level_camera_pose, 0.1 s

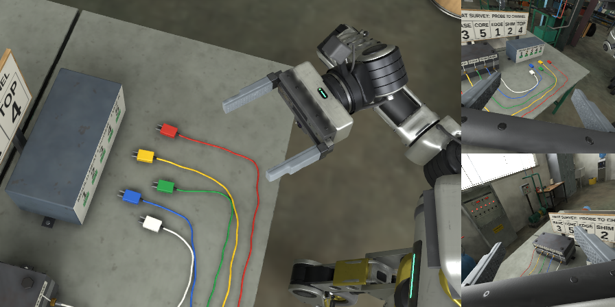R 100 609 299, -87 13 -49, -48 8 87, 106. L 177 735 -93, -45 33 83, 88 -1 48, 110. Camera 1108, 10 91 41, 99 -11 0
R525652325413513451452508587106 L544684227455533583588499548110

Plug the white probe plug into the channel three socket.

R524656325412515455455508589097
